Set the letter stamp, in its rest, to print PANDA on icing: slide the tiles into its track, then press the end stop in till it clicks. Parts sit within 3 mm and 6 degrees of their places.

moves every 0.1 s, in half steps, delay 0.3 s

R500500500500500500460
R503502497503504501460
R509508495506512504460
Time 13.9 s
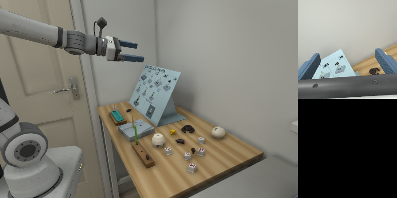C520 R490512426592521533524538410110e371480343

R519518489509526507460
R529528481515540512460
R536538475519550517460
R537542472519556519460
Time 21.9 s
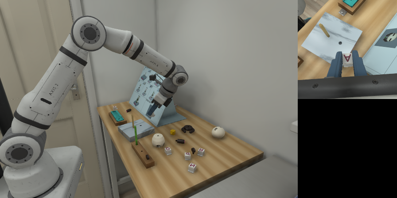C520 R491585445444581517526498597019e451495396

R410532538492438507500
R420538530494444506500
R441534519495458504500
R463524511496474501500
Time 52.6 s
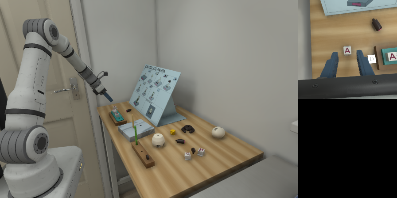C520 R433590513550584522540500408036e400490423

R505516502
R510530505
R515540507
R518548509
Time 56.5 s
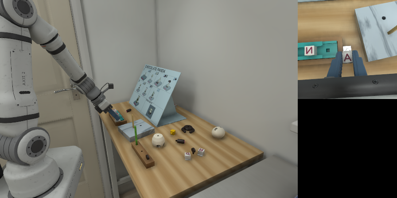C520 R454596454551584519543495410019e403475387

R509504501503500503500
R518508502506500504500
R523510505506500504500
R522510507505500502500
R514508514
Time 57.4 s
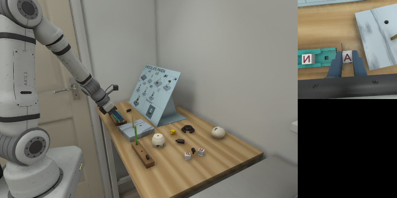C520 R459598456549584523543500410019e406477391

R491502518
R490504520
R487504524502500499500
R485504531
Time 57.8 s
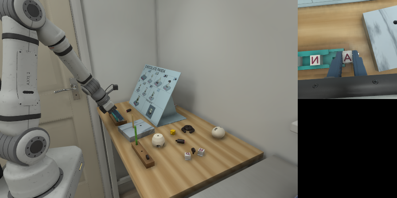C520 R457599461549584523543500410019e406477394

R484504533
R487502530501500502500
R490502525
R494502513
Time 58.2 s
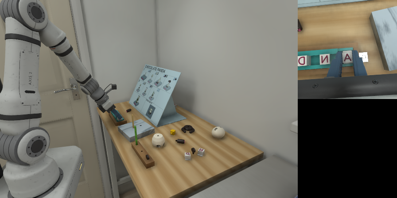C520 R454599466550584523543500410019e406478397

R498502505
hold
hold
R500500500
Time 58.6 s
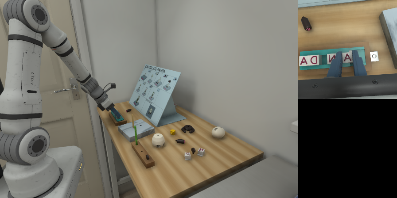C520 R452599470549584523543500410019e406479399

hold
hold
hold
R500500500500500500517
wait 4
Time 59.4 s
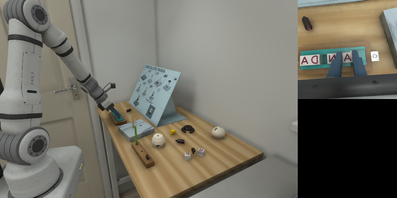C520 R452599470549584524543500410020e406479399

hold
R502494499
R502482499
R509468497
R525456487497500499500
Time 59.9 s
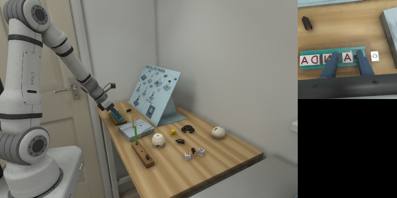C520 R452599470549584524543500410036e406479399

R550450474496502499500
R578448458495504498500
R597450445495504498500
R605458436495506498500
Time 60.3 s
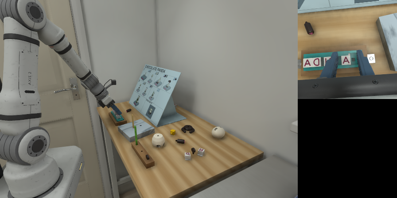C520 R456592468549584523543499410036e405477392

R604466427495510498500
R598478417496514499500
R590486407499516503500
R583496399499518503500
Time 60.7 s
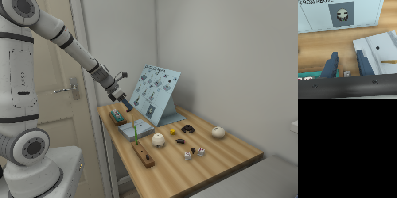C520 R476582456551584518539496408036e407475384

R578502396499520504500
R574508391499522504500
R571512390499524504500
R569514389499524504500
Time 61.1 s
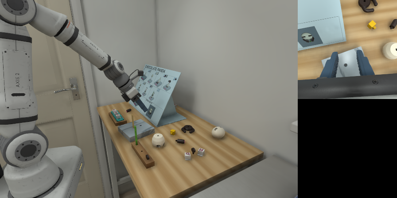C520 R497580434551586510527496404036e410475379

R568516387500524506500
R566520386500524506500
R565522390500524506500
R562526398502522506500
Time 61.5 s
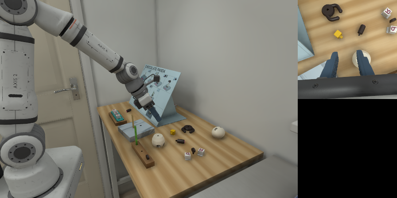C520 R510582413549587504513497401036e416476377

R552528414502520506500
R536526441502516506500
R520520467501510504500
R508510487501506502500
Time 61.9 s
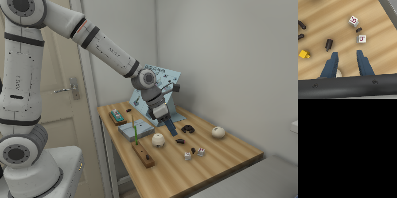C520 R523587391544590498497499400036e427478374

hold
R500500500
hold
R500504500
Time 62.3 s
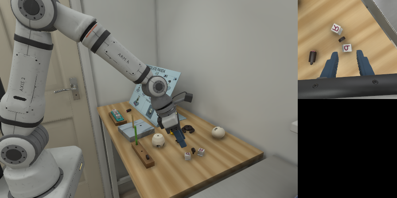C520 R527590385542591496490500400036e430480374

R500510500
R501522502
R504536501
R511546500
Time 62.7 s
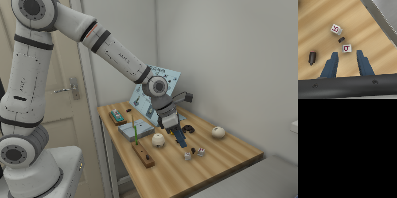C520 R527591385542591496490500400036e431480374

R519548500500498500500
R521542499
R516530498
R510516499
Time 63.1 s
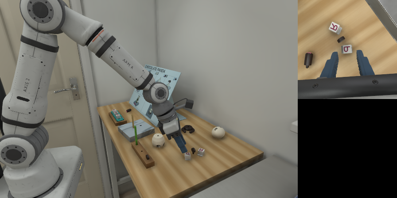C520 R528599385542591496490500400036e438483375

R504506499
hold
hold
hold
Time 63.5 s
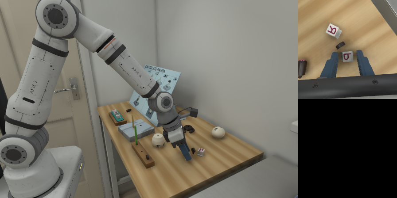C520 R532604385542591496491500400036e443485376

R500500500500500500464
hold
hold
hold
hold
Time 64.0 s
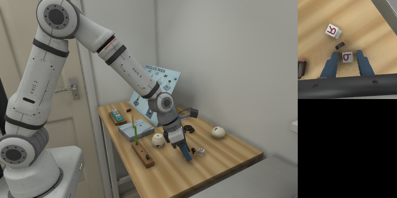C520 R532605384542591496491500400029e443485376

hold
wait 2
R490486501
R480468505500502500500
R467444520499510498500
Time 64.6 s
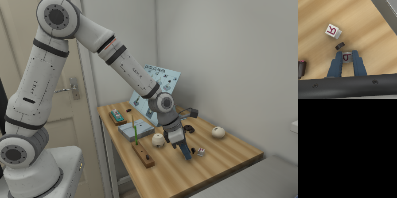C520 R532605384542591496491500400019e443485376

R459430540499518498500
R454426567499524498500
R450434588500530500500
R447450601503534501500
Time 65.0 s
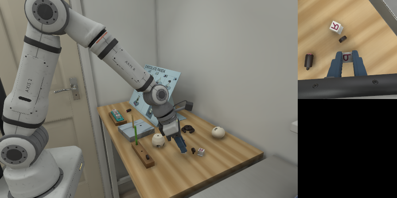C520 R525594389543590493484500401019e432480376

R443466609503534501500
R439480610501534502500
R435492610501534502500
R430502609501532502500
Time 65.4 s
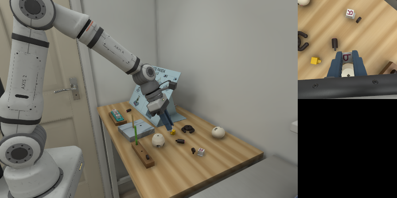C520 R514583409540590484462501407019e423478382

R425506607499532503500
R422512604499532503500
R416516599500532500500
R407520590499532498500
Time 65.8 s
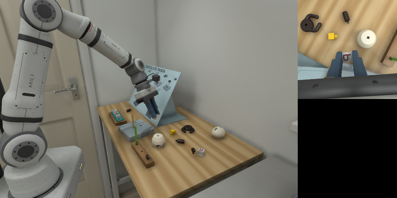C520 R500582432534591475441500419019e422480392

R400522582497532499500
R395526575497530499500
R390528568497530499500
R392528559497528499500
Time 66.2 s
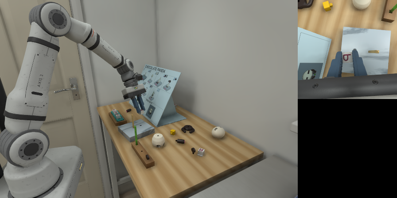C520 R481586451529590467424500435019e421484405

R400526554497526499500
R425522539498520501500
R452514525498514501500
R479508512
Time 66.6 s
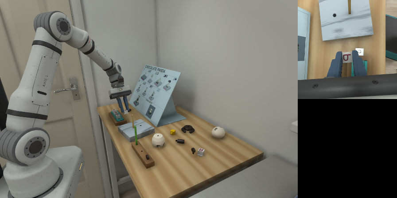C520 R459591464523589460413501451019e416488416

hold
hold
R500500500
hold
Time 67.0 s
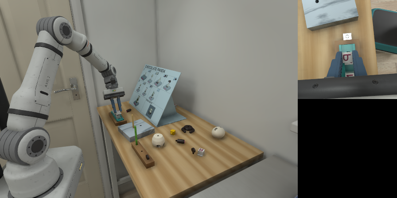C520 R452593467520588458410500457019e415490419

hold
R504502492503500501500
R509504482505500502500
R514508468508500504500
R518512460
R519516457503500501500
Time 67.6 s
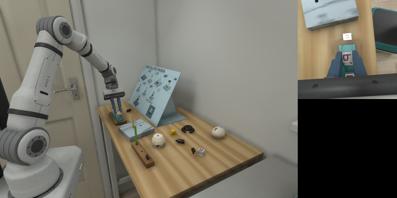C520 R453594466520589459410500457019e415489418

R518518462
R512518473
R506516487
R499512504
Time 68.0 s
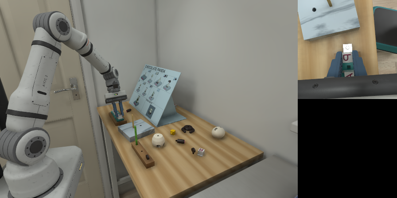C520 R457597457519590462410500457019e416486413

R495506515
R490502519
R490500519
R491500518503500501500
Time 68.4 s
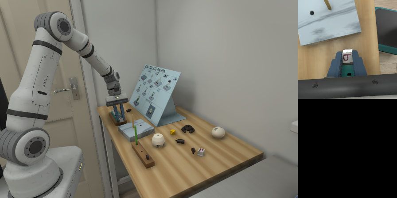C520 R457599457519590461410500457019e417487414

R491502518
R490504520
R487504528
R484504533
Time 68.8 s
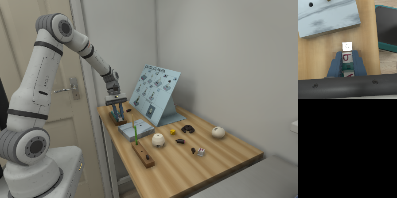C520 R455600461518591462410500457019e417488416

R484504533
R487504528
R490504520
hold
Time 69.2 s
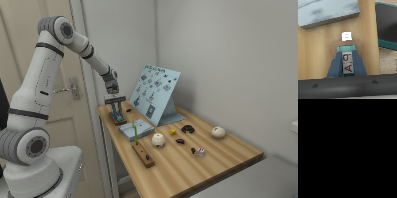C520 R452599467518591462410500457019e416490420

hold
hold
R500500500
hold
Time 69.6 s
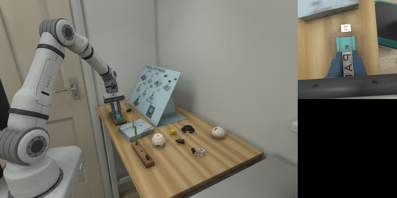C520 R451599470518591462410500457019e415491422

hold
hold
R500500500500500500517
hold
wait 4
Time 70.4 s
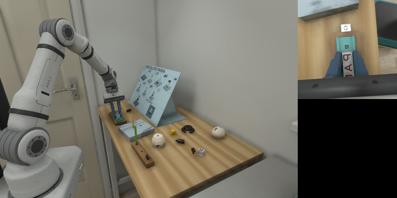C520 R451600470518591462410500457031e415491421

hold
R500488500
R502476499500502500500
R514462491507506502500
R531454480515514505500
R557458463525524510500
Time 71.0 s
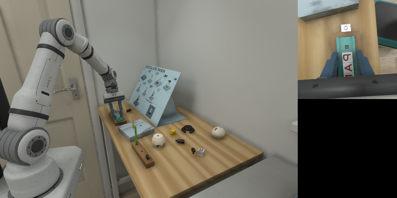C520 R451598470518591462410500457036e415490420

R583468452534534511500
R599482444539540508500
R602492441542540504500
R604498440540540501500
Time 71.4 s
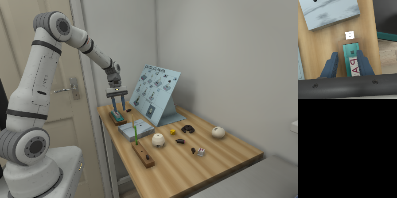C520 R460590464509596473405500469036e419484408

R605498437540540499500
R604500434537540497500
R601502431537540496500
R599504427535540492500
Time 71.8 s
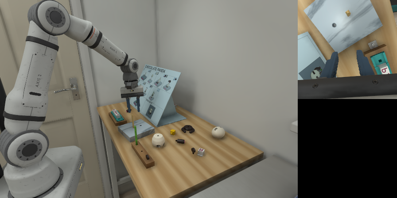C520 R482588452502600501400502499036e425481394

R599504425535542490500
R594506429534542488500
R586512436532542489500
R562514455524534489500
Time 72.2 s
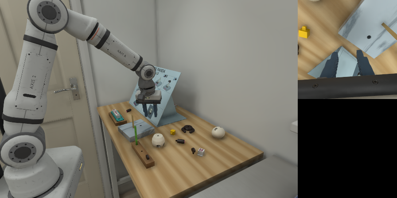C520 R503588437510596526404502529036e430481384

R536514475514524493500
R514508493507512495500
hold
R500500500
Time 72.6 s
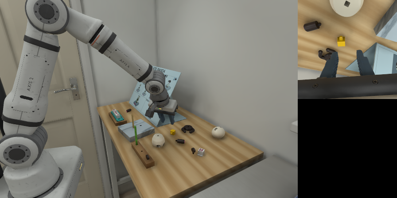C520 R519591425526588541416500554036e434482379

hold
hold
hold
R501506504
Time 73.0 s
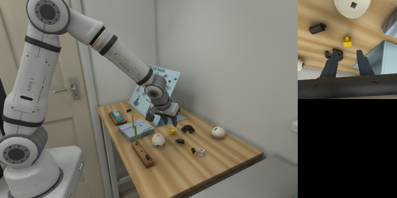C520 R520591424529587541418500557036e435482379

R505514509
R509528514
R512540517
R513548519500498500500
R512548517
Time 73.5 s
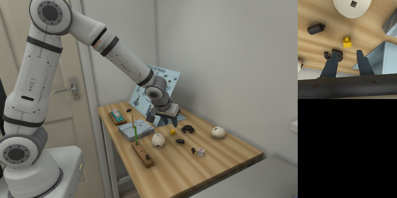C520 R521594426528587541418500557036e437483381

R508536512
R504522505
R501508502
hold
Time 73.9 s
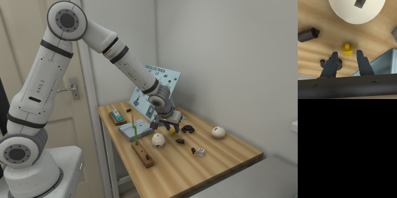C520 R524604429528587541417500556036e445487384

hold
hold
R500500500500500500464
hold
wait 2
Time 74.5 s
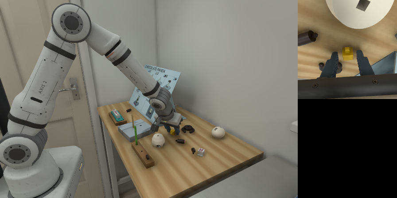C520 R524605429528587541417500556036e446488384

hold
hold
hold
hold
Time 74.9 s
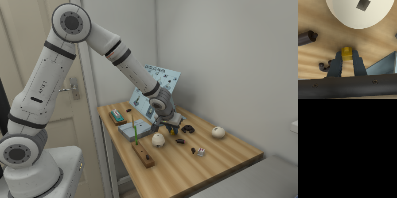C520 R524605429528587541417500556019e446488384

R499484498500498500500
R501466491502494499500
R504446465502478499500
R508436433501460497500
R508442402501444497500
R502458385500436500500
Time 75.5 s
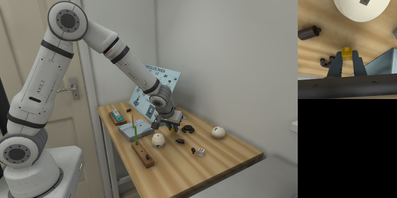C520 R524599426526586544413500550019e443486381

R495482377499432503500
R490502374498432505500
R493520377499432504500
R499534382499432503500
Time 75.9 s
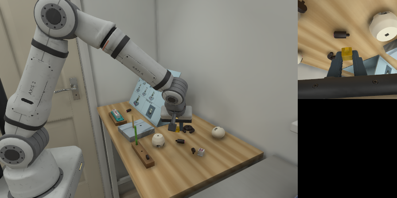C520 R525590404505586551400501508019e445486370

R508546397498434501500
R514552414498440501500
R512544445500454500500
R507530472500470500500
